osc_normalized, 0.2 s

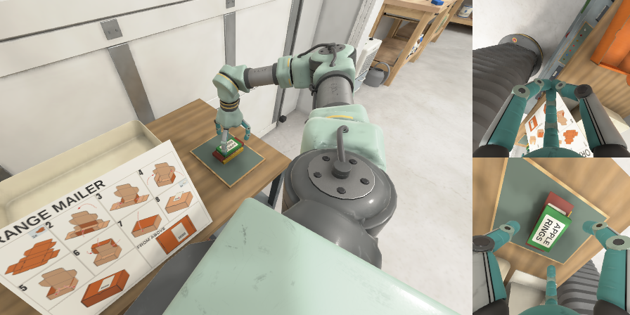R 401 -532 937, 0 0 -100, -98 22 0, 110, tips 0 -63 146, 54 31 146, -55 31 147. L 299 318 1104, 0 0 -100, 64 77 0, 0, tips 0 7 146, 7 -4 147, -6 -4 147. Base. Head -57 49. Camera 68 -66 1493, 36 -55 -75, -84 -55 0

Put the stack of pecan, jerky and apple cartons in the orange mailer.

[-0.011, 0.000, -0.159, 0.000, 0.000, 0.000, -0.55, 0.000, 0.000, 0.000, 0.000, 0.000, 0.000, 0.000, 0.000, 0.000, 0.000, 0.000, 0.000, 0.000, 0.000, 0.000, 1.00, 0.000, 0.000, 0.000, 0.000, 0.000, 0.000, 0.000, 0.000, 0.000, 0.000, 0.000, 0.000, 0.000, 0.000]
